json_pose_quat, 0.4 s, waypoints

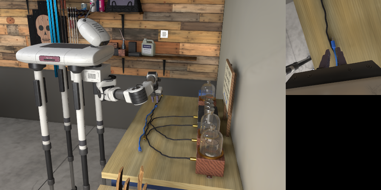R 532 219 62, 4 39 -92, 100 -8 1, 22. Base. Camera 822 -1597 728, -20 93 -32, 98 21 1
{"arm": {"position": [0.532, 0.219, 0.062], "rotation": [0.133, -0.720, -0.664, -0.152], "gripper": 0.022}, "base": [0.000, 0.000, 0.000]}

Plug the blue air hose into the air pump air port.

{"arm": {"position": [0.535, 0.234, 0.029], "rotation": [0.134, -0.725, -0.659, -0.152]}}
